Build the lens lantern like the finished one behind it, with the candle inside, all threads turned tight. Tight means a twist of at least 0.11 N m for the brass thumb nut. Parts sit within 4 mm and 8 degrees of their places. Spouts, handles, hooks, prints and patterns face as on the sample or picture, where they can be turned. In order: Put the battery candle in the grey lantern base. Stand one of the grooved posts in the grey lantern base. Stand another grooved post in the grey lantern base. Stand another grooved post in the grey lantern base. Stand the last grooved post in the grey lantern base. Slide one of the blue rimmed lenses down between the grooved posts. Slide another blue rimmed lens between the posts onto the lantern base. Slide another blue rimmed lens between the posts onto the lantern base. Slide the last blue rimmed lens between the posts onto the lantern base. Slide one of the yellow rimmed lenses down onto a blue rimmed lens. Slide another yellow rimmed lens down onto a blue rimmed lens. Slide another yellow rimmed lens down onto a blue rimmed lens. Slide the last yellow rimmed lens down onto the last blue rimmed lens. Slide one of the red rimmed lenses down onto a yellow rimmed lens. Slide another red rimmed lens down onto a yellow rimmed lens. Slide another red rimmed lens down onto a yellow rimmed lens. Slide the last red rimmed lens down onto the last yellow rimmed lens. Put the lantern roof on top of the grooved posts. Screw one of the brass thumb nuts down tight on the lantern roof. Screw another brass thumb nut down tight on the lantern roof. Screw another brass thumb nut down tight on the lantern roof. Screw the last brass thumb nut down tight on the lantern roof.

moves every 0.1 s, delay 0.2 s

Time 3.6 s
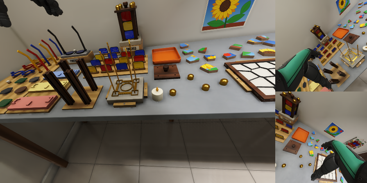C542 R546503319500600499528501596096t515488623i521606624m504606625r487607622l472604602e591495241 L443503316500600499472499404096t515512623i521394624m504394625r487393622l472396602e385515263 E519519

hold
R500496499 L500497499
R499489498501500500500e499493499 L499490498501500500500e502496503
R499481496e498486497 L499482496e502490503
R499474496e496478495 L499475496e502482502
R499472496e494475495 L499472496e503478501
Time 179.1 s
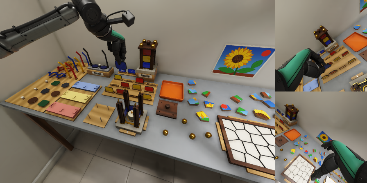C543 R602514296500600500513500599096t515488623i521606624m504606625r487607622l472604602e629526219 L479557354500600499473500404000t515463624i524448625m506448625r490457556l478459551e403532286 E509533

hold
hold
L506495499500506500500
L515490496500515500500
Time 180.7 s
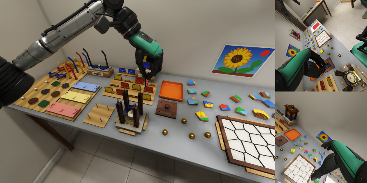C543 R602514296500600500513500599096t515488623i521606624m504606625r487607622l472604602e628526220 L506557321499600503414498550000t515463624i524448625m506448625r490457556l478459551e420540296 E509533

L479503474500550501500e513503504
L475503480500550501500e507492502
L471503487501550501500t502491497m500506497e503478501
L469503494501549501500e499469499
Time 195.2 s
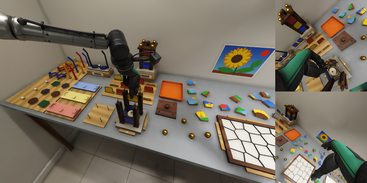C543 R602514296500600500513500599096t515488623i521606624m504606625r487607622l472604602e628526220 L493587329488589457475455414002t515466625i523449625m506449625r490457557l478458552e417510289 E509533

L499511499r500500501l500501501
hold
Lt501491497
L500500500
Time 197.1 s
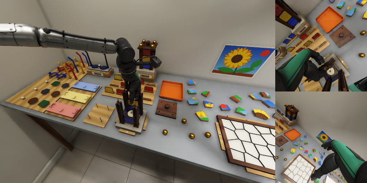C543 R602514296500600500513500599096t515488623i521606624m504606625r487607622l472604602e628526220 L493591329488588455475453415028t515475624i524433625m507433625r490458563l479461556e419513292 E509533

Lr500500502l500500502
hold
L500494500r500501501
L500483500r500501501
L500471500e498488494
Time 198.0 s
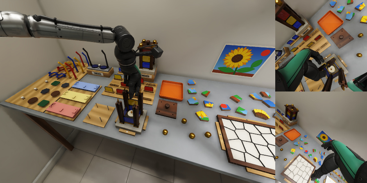C543 R602513296500600500513500599096t515488623i521606624m504606625r487607622l472604602e628526220 L493576329488588455475453415027t515474625i524432625m507432625r490460566l478461559e418507289 E509533

L500486508502500499500e501497499
L501504518505500498500e502502502
L501517530509499497500e503507505
L501526539512499497500e504511507
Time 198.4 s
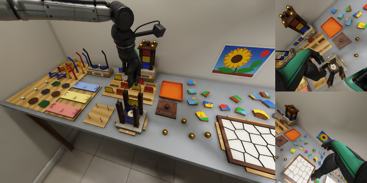C543 R602514296500600500513500599096t515488623i521606624m504606625r487607622l472604602e628526220 L493568331488589457475455414027t515474625i524432625m507432625r490460566l478461559e419506288 E509533

L501532545515499496500e505515509
L501534548516499495500e508515510
L502535549517499495500
L502534548517499496500
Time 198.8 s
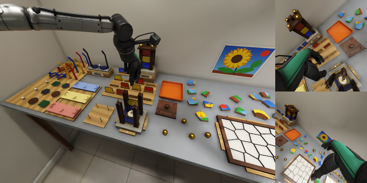C543 R602514296500600500513500599096t515488623i521606624m504606625r487607622l472604602e628526220 L493579348493596472474471408027t515474625i524432625m507432625r490460566l478461559e421511292 E509533

L502534547516500496500
L502530539513500496500
L501527525509500497500
L500519512506500498500
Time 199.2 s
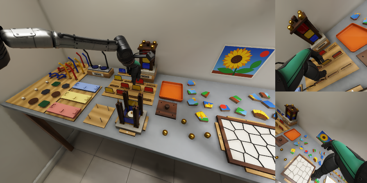C543 R602514296500600500513500599096t515488623i521606624m504606625r487607622l472604602e628526220 L494595370499600495474495404027t515474625i524432625m507432625r490460566l478461559e426520296 E509533

L500510504
hold
hold
hold
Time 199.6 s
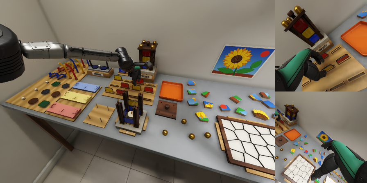C543 R602514296500600500513500599096t515488623i521606624m504606625r487607622l472604602e628526220 L494600374501600500474500403027t515474625i524432625m507432625r490460566l478461559e427523297 E509533

hold
L500506499500499500500t500494500i500505500m500505500
L500513499
L501517499t500495500i500506500m500505500
L500515500t500495500i500506500m500506500
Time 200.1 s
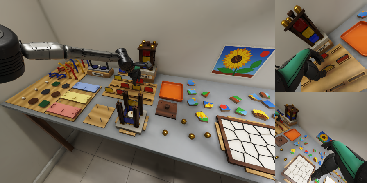C543 R602514296500600500513500599096t515488623i521606624m504606625r487607622l472604602e628526220 L494602374501600500475500403022t515472625i524435626m507435626r490460566l478461559e427524298 E509533

L500509500t500495500i500506500m500505500
L500503500t500495500i500506500m500506500
Lt500495500i500506500m500506500
Lt500495500i500506500m500506500
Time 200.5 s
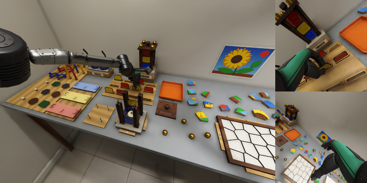C543 R602514296500600500513500599096t515488623i521606624m504606625r487607622l472604602e628526220 L494607374500600500475500403007t515465625i524443626m507442626r490460566l478461559e428526298 E509533

Lt500495500i499505500m500505500
L500498499t500496499i499502499m499502499
L500489500t501491497i498504498m499503498r500500498l501499499
L500477500t501487495i498505497m499505497r500500497l501499497
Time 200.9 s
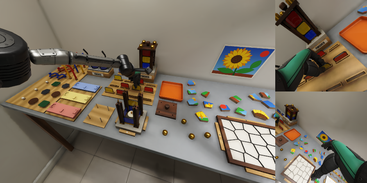C543 R602514296500600500513500599096t515488623i521606624m504606625r487607622l472604602e628526220 L494607374501600500475500403001t515463625i524447627m507447626r490460566l478461559e428526298 E509533

L500461501i499503497m500504497
L501450498500501501500t502486495i500502498r500500497l501500497e494479494
L505445491500510501500t503488495m500505497r500500497e490477492
L510448481499521500500t502489496i499505498l500500498e485482490
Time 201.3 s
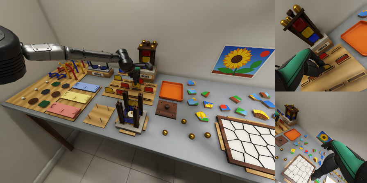C543 R602514296500600500513500599096t515488623i521606624m504606625r487607622l472604602e628526220 L494596374501600500475500403000t514462625i523448626m506446625r490460563l479461556e425521296 E509533

L514456468499534500500r500500497l500500498
L516464457500542500500
L514471448500545500500t501490497i498507498r500499497l500499498
L510474445500545500500
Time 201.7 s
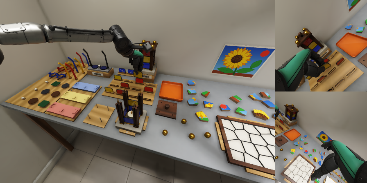C543 R602514296500600500513500599096t515488623i521606624m504606625r487607622l472604602e628526220 L500575362500600500438500422000t515461624i524446626m507446625r490460559l479461553e417516292 E509533

L505477443499545500500e480509493
L501478442499544500500i499506497r500499498l500499499e484507494
L495478441498543500500e486507494
L491482443498540500500e488508495
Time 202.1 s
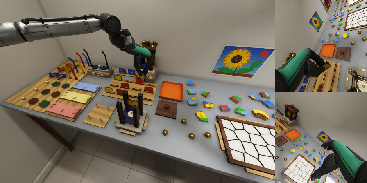C543 R602514296500600500513500599096t515488623i521606624m504606625r487607622l472604602e628526220 L503566342499600501406500466000t515461624i523447626m507446625r490459557l479460552e409519288 E509533

L489492452498534500500i499505498r499499499e489508495
L489505464499526500500
L493516479499516500500
L497522491
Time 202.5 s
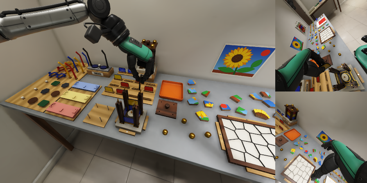C543 R602514296500600500513500599096t515488623i521606624m504606625r487607622l472604602e628526220 L499560319500600501402500521000t515461624i524447625m507446625r490458556l478459551e404522286 E509533

L499516498
L500507500
hold
hold
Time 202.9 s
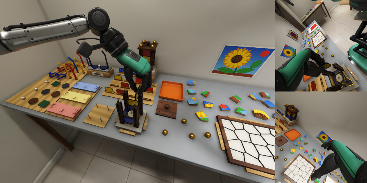C543 R602514296500600500513500599096t515488623i521606624m504606625r487607622l472604602e628526220 L498566317500600500404500527000t515461624i524447625m507446625r490458556l478459551e403525286 E509533

hold
hold
L500504500500499500500
L500509500500498500500
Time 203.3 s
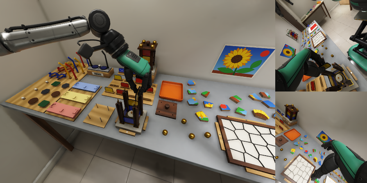C543 R602514296500600500513500599096t515488623i521606624m504606625r487607622l472604602e628526220 L498567317500600500404500527000t515461624i524447625m507446625r490458556l478459551e403525286 E509533

L500511500500498500500
L500511500
L500511499500499500500
L499511499
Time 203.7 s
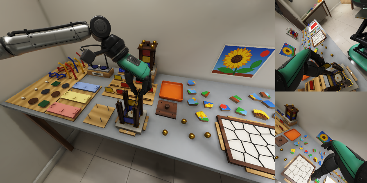C543 R602514296500600500513500599096t515488623i521606624m504606625r487607622l472604602e628526220 L499570317500600499403500524000t515461624i524447625m507446625r490458556l478459551e403527286 E509533

L499506500
hold
hold
hold
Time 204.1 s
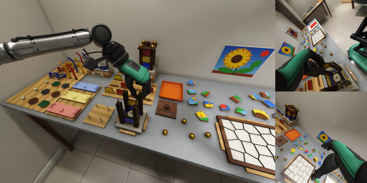C543 R602514296500600500513500599096t515488623i521606624m504606625r487607622l472604602e628526220 L498573317500600499403500524000t515461624i524447625m507446625r490458556l478459551e403528286 E509533

L500508500501500502500t501491497i499504499m499504498r500499500l500499500
L501517500502500506500t501492497e506497504
L503523498504500517500t501493498e522487512
L506523498507500527500m500503499e538477518
L507523498509500531500t501494498i499503499r500500501l501501501e546477519
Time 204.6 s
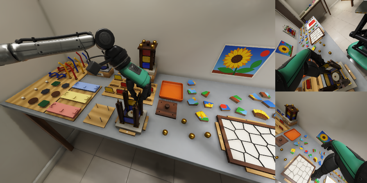C543 R602514296500600500513500599096t515488623i521606624m504606625r487607622l472604602e628526220 L499580317484599503404484523000t515462624i524447626m506446625r490457556l478458551e406526288 E509533

L506524498509500527500r500501501e546482516
L503521499506500517500r500501501
L500519499m500501500
L499511500i500502499r500500501l500500501
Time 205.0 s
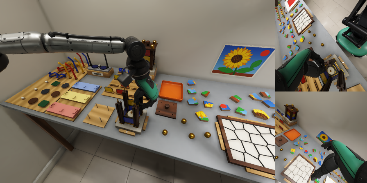C543 R602513296500600500513500599096t515488623i521606624m504606625r487607622l472604602e628526220 L499588317454588511414453520003t515464625i524447626m506447625r490458557l478459552e422519295 E509533

Lt500491498
hold
Li499502499
hold
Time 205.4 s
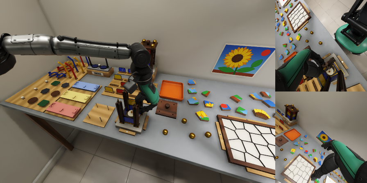C543 R602513296500600500513500599096t515488623i521606624m504606625r487607622l472604602e628526220 L499590317454588512414453520003t515464625i524447625m507446625r490458558l478459553e423520295 E509533

hold
Lt500494498i500501500
Lt500498500m500501500
Lt500501500i500499500m500499500
Lt500501500m500498500
Lt500501500i500498500m500497500
